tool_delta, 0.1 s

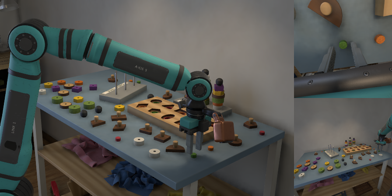R 168 658 1299, -1 100 0, 73 1 68, 36. Camera 1512, 0 34 94, 100 -1 0

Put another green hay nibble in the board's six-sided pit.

R500500513
